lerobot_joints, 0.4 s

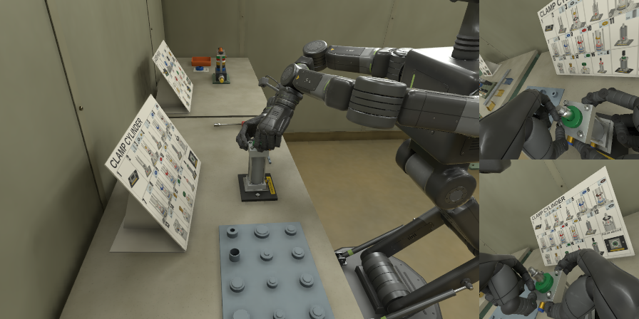R joints 89 48 -111 100 103 8 58, 544 -55 146, 0 94 -34, 100 0 0, 52, tips 15 13 124, 24 79 125, 6 79 125, -10 43 56, -22 42 51. L joints 102 2 -101 81 69 -101 123, 522 -10 150, 0 -1 -100, -70 -72 1, 2, tips 17 -35 106, 18 -60 107, 7 -43 69, -9 -40 61, -21 -40 56. Torso joints 271. Base. Camera 682 778 614, -9 -85 -53, -100 9 2
{"right_j1.pos": 89.3, "right_j2.pos": 48.1, "right_j3.pos": -111.0, "right_j4.pos": 100.1, "right_j5.pos": 102.9, "right_j6.pos": 7.8, "right_j7.pos": 58.5, "right_grip.pos": 54, "right_thumb_x.pos": 15.2, "right_thumb_y.pos": 12.6, "right_thumb_z.pos": 124.1, "right_index_x.pos": 23.8, "right_index_y.pos": 79.2, "right_index_z.pos": 125.2, "right_middle_x.pos": 6.0, "right_middle_y.pos": 79.5, "right_middle_z.pos": 124.8, "right_ring_x.pos": -9.8, "right_ring_y.pos": 43.0, "right_ring_z.pos": 56.1, "right_little_x.pos": -21.7, "right_little_y.pos": 41.7, "right_little_z.pos": 50.6, "left_j1.pos": 102.0, "left_j2.pos": 2.4, "left_j3.pos": -100.7, "left_j4.pos": 81.5, "left_j5.pos": 69.4, "left_j6.pos": -101.1, "left_j7.pos": 122.6, "left_grip.pos": 2, "left_thumb_x.pos": 17.5, "left_thumb_y.pos": -34.5, "left_thumb_z.pos": 106.1, "left_index_x.pos": 18.4, "left_index_y.pos": -59.7, "left_index_z.pos": 107.0, "left_middle_x.pos": 6.7, "left_middle_y.pos": -43.3, "left_middle_z.pos": 69.3, "left_ring_x.pos": -9.3, "left_ring_y.pos": -39.9, "left_ring_z.pos": 61.4, "left_little_x.pos": -21.4, "left_little_y.pos": -40.0, "left_little_z.pos": 55.5, "t1.pos": 271.5, "forward.pos": 0.0, "left.pos": 0.0, "turn_left.pos": 0.0}

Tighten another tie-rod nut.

{"right_j1.pos": 89.6, "right_j2.pos": 47.9, "right_j3.pos": -111.4, "right_j4.pos": 100.1, "right_j5.pos": 103.5, "right_j6.pos": 7.9, "right_j7.pos": 58.1, "right_grip.pos": 38, "right_thumb_x.pos": 18.3, "right_thumb_y.pos": 48.9, "right_thumb_z.pos": 114.4, "right_index_x.pos": 22.0, "right_index_y.pos": 59.0, "right_index_z.pos": 121.3, "right_middle_x.pos": 5.5, "right_middle_y.pos": 60.8, "right_middle_z.pos": 119.1, "right_ring_x.pos": -10.0, "right_ring_y.pos": 42.8, "right_ring_z.pos": 55.9, "right_little_x.pos": -21.2, "right_little_y.pos": 41.3, "right_little_z.pos": 51.4, "left_j1.pos": 99.3, "left_j2.pos": -5.7, "left_j3.pos": -98.9, "left_j4.pos": 64.6, "left_j5.pos": 76.3, "left_j6.pos": -113.0, "left_j7.pos": 139.4, "left_grip.pos": 1, "left_thumb_x.pos": 17.7, "left_thumb_y.pos": -35.6, "left_thumb_z.pos": 105.9, "left_index_x.pos": 18.4, "left_index_y.pos": -59.4, "left_index_z.pos": 106.8, "left_middle_x.pos": 6.7, "left_middle_y.pos": -43.3, "left_middle_z.pos": 69.2, "left_ring_x.pos": -9.4, "left_ring_y.pos": -40.0, "left_ring_z.pos": 61.5, "left_little_x.pos": -21.2, "left_little_y.pos": -40.0, "left_little_z.pos": 55.6, "t1.pos": 271.6, "forward.pos": 0.1, "left.pos": -0.1, "turn_left.pos": 0.0}
